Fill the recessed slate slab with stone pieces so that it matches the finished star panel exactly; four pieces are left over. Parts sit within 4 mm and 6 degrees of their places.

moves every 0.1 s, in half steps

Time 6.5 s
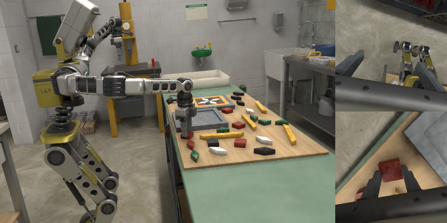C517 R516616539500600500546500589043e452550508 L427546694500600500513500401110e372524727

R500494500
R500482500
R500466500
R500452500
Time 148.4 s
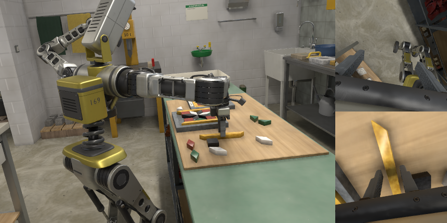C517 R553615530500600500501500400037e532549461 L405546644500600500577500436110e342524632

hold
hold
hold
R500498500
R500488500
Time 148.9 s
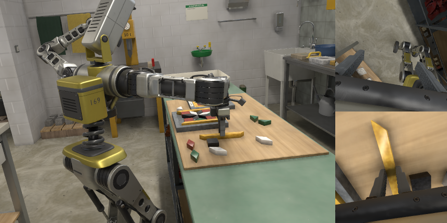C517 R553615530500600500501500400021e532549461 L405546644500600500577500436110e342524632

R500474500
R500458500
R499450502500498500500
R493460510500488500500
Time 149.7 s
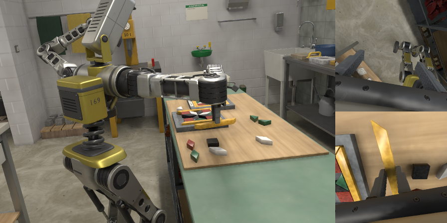C517 R547603537500600500526500404021e535549465 L405546644500600500577500436110e342524632

R465484548500462500500
R465486548500462500500e529494544 Le502500501
R465486548500462500500
R465486548500462500500
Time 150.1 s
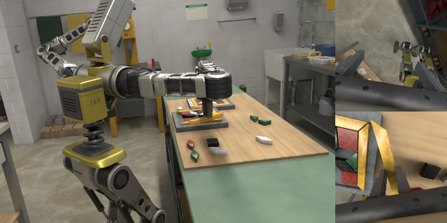C517 R540600548500600500553500415021e541548474 L405546644500600500577500436110e342524632

R464490547499462502500
R464492547500462500500
R464494547502462501500
R464494547502464501500
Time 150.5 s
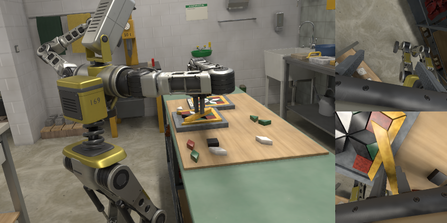C517 R532599558500600500574500433021e546548486 L405546644500600500577500436110e342524632

R465494548500464500500
R465496548500462500500
R465498548500462500500e511492564
R465498548500462500500e509492563
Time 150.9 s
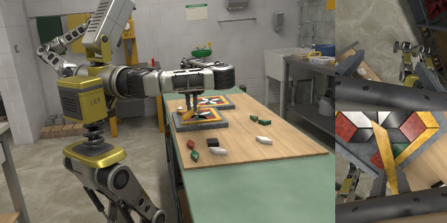C517 R524598568500600500590500456021e549547499 L405546644500600500577500436110e342524632

R465500548502462501500e505496563
R464502547502462501500e502496558
R464504547500462500500
R465504548500462500500
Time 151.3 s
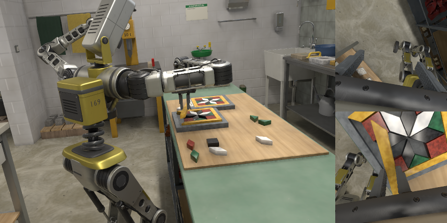C517 R517599578500600500599500484021e550546512 L405546644500600500577500436110e342525632

R466506546500464500500
R473508536502466501500
R480506526502472501500
R490504513500482500500
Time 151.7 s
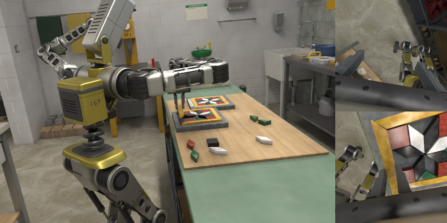C517 R511600585500600500600500506021e549547523 L405546644500600500577500436110e342525632

hold
hold
hold
R500500500 L502500501
R500506500
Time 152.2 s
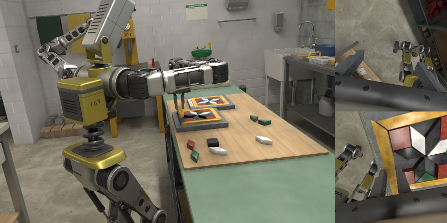C517 R511601585500600500600500508021e548547524 L405546644500600500577500436110e343525632

R500510500
R500510500
R500510500
R500510500
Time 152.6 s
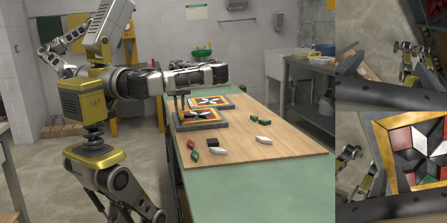C517 R511603585500600500600500508021e549548524 L405546644500600500577500436110e343525632

R501510498
R501510498
R500510500
R500510500
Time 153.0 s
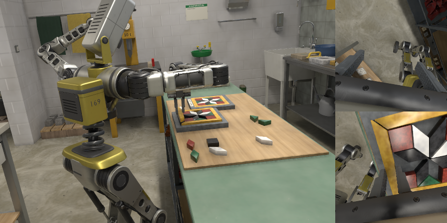C517 R511606585500600500600500508021e549549523 L405546644500600500577500436110e343525632

R500510500
R500510500
R500510500
R500510500
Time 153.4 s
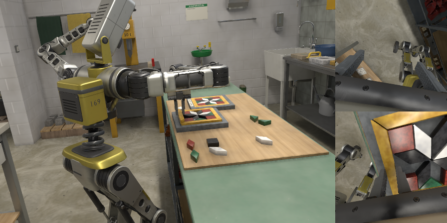C517 R511608585500600500600500508021e549550524 L405546644500600500577500436110e343525632

R500510500
R498512499
R498512499
R498510499
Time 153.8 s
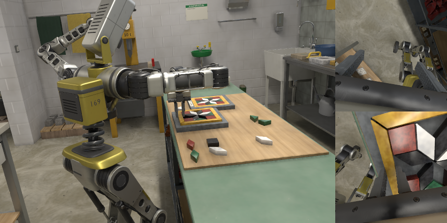C517 R511611585500600500600500508021e549552524 L405546644500600500577500436110e343525632

R499506502
hold
hold
hold
R500500500500500500510
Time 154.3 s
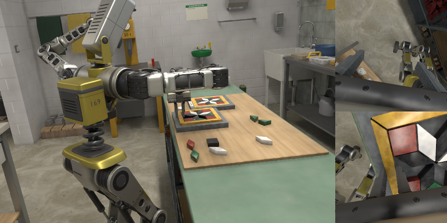C517 R511612585500600500600500508021e549552524 L405546644500600500577500436110e343525632

R500500500500500500504
hold
hold
R501492498
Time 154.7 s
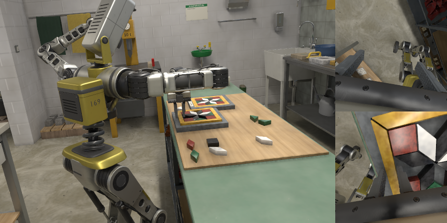C517 R511612585500600500600500508025e548552524 L405546644500600500577500436110e343525632

R501478498
R508472493
R520480480500498500500
R541486462500496500522
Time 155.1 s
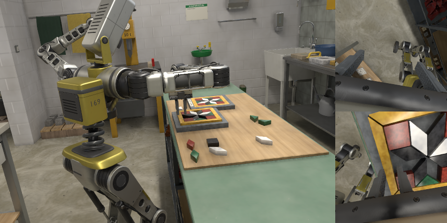C517 R514607582500600500600500509025e549550521 L405546644500600500577500436110e343525632

R560488444500494500500 L501500498
R572488432500494500500
R574490428500496500500
R576492429500496500500
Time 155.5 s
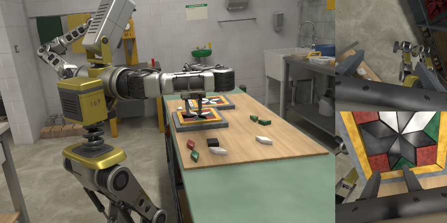C517 R529604568500600501599500512047e549550501 L405546644500600500577500436110e343525632

R575494431498494499500
R575494431498494499500
R575496431500496500500
R574498428500496500500
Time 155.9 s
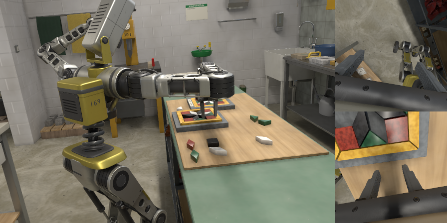C517 R546603553500600501599500516047e545550483 L405546644500600500577500436110e343525632

R574500428498494499500
R576500429498494499500
R576502429500494500500
R575504431
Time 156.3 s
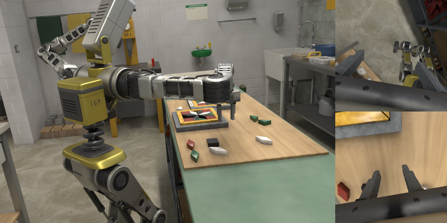C517 R562604538499600500598500520047e539551471 L405546644500600500577500436110e343525632

R575506431501496498500
R575506431499494497500
R576508429498494499500
R576510429500494500500
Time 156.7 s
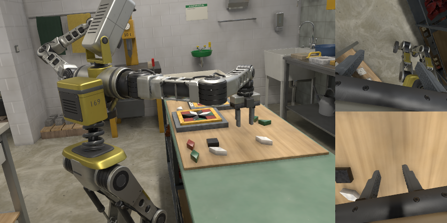C517 R578605523500600500597500524047e535551465 L405546644500600500577500436110e343525632

R575512431500494500500
R565512439
R549512454499496497500
R530510472
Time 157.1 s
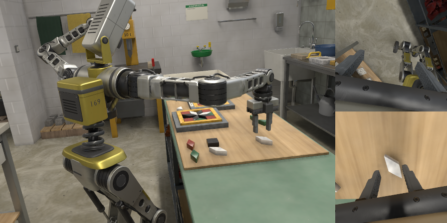C517 R590608511500600500596500527047e535551465 L405546644500600500577500436110e343525632

R512504488
hold
R500500500
hold
R500508500
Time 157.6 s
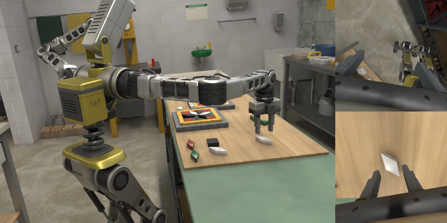C517 R591608510501600500596499527047e535551465 L405546644500600500577500436110e343525632

R499524502
R499534502
R500532500
R500522500
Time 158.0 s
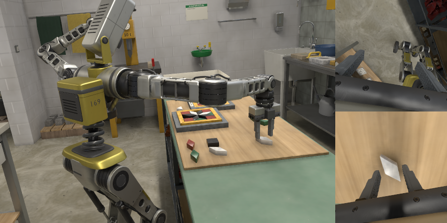C517 R591614511500600500596500527047e535551465 L405546644500600500577500436110e343525632

R500512500
hold
hold
R500500500500498500474
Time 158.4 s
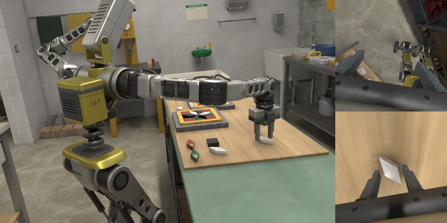C517 R591615511501600500596500527047e535551465 L405546644500600500577500436110e343525632

hold
hold
hold
R500498500
R500488500
